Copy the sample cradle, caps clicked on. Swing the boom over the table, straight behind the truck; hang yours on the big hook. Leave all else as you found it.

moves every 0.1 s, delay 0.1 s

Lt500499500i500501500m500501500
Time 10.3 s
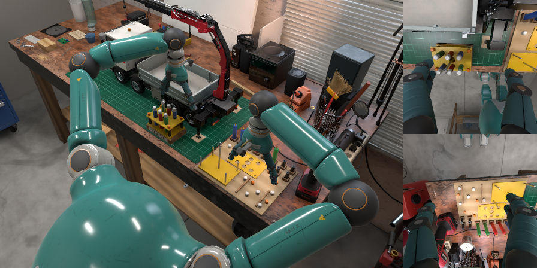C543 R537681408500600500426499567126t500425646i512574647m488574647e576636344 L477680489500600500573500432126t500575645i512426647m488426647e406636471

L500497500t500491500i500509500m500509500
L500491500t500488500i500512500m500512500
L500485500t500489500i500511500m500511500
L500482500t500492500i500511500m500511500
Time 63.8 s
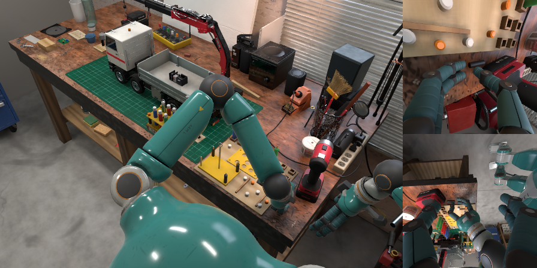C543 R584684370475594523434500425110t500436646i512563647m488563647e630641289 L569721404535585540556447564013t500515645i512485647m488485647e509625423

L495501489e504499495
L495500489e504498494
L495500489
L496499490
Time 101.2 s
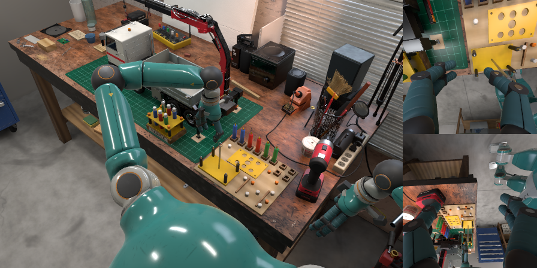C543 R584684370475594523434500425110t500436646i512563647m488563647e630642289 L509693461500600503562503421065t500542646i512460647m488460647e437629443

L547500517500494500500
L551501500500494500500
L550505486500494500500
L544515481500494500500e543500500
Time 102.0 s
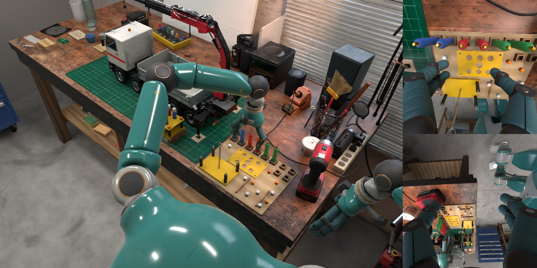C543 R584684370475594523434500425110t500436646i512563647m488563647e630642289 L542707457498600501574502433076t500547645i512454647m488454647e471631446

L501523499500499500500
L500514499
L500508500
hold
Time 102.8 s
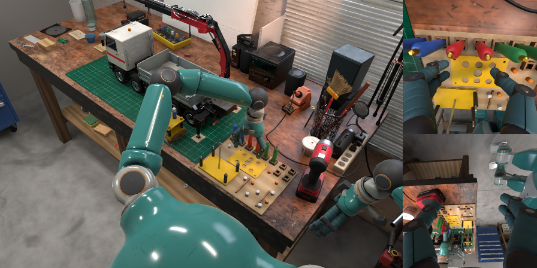C543 R584684370475594523434501425110t500436646i512563647m488563647e630642289 L542715457499600501575501433076t500547645i512454647m488454647e472635447

L497513500
L499509500500500499500
L500505500
hold
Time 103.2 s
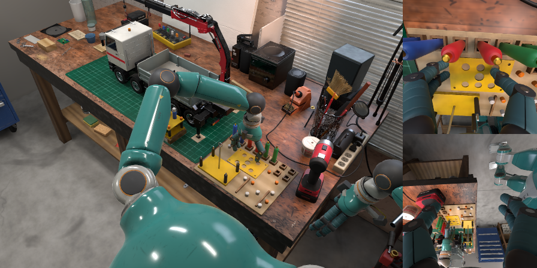C543 R584684370475594523434500425110t500436646i512563647m488563647e630642289 L541719457501600502575501433076t500547645i512454647m488454647e471636448

L500500500
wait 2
L500503500
L500505500
L500506500
L500505500
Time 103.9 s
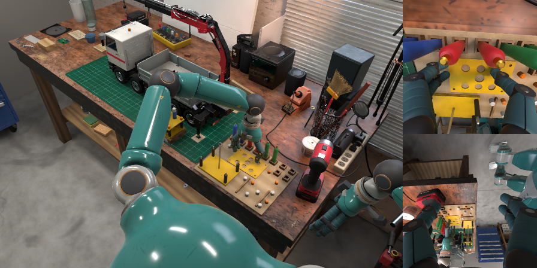C543 R584684370475594523434500425110t500436646i512563647m488563647e630642289 L541721457501600502575501433076t500547645i512454647m488454647e471637448

hold
L500500500
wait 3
Lm500501500
hold
Li500501500
Lt500500501i500501500
L500501500t500495501i500504500m500505500
Lt500495500
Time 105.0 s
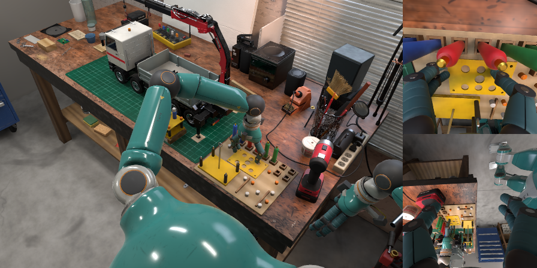C543 R584684370475594523434500425110t500436646i512563647m488563647e630642289 L541721457501600502575501433075t500547646i512454647m488454647e471637448

Lt500496500i500504500m500505500
Lt500496500i500505500m500505500
Lt500496500m500505500
Lt500496500i500505500m500501500
L500502500t500495500i500500499
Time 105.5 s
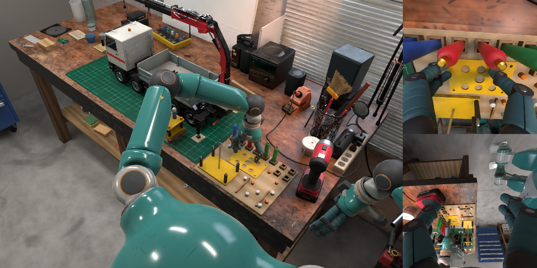C543 R584684370475594523434500425110t500436646i512563647m488563647e630642289 L541721457501600502575501433068t500543646i512458647m488458647e471637448

Lt500495500
Lt500495500
Lt500495500
Lt500498499i500502500
Lt500494499i500505500m500505500
Lt500490498i500509500m500509499
Lt500488499i500510500m500510500
L499498500
L499491500
L500479500t500488498
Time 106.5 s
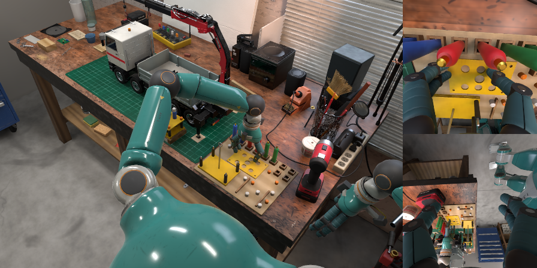C543 R584684370475594523434500425110t500436646i512563647m488563647e630642289 L541720457500600502575501433066t500540646i512457647m488457647e471637448

L501468500
L500460500
L500454500
L499451499e496479491
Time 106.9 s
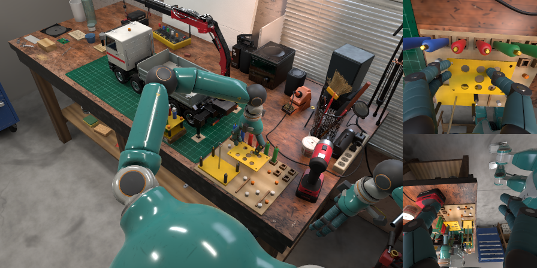C543 R584684370475594523434500425110t500436646i512563647m488563647e630642289 L541706457501600502575501433066t500540646i512457647m488457647e468631446

L497451499
L491452497500500501500
L484455495
L475462493
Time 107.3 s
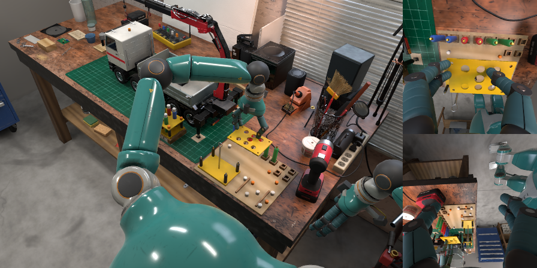C543 R584684370475594523434500425110t500436646i512563647m488563647e630642289 L539685456500600502575501433066t500540646i512457647m488457647e464623443

L464476490499500501500
L459490489e461495496
L460499489
L467505490500500501500
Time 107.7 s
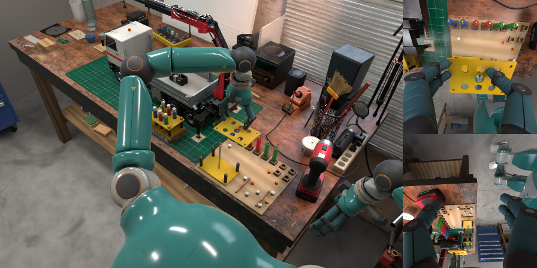C543 R584684370475594523434500425110t500436646i512563647m488563647e630642289 L524676452500600502575501433066t500540646i512457647m488457647e448620441

L476511493
L486513496499500501500
L493512498499500501500
L498509500
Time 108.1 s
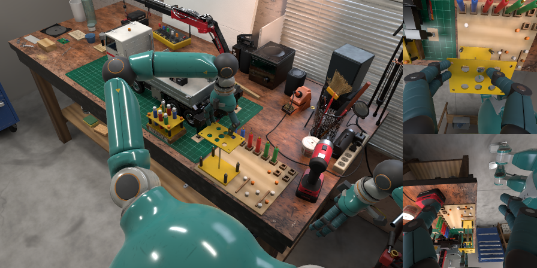C543 R584684370475594523434500425110t500436646i512563647m488563647e630642289 L515680449499600501574502433066t500540646i512457647m488457647e441623441

L500506500
hold
L500502500
hold
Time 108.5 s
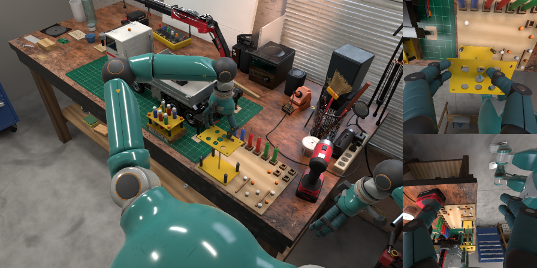C543 R584684370475594523434500425110t500436646i512563647m488563647e630642289 L514682449499600501574502433066t500540646i512457647m488457647e441624441

hold
hold
L501503500501500499500
L501506499501500498500
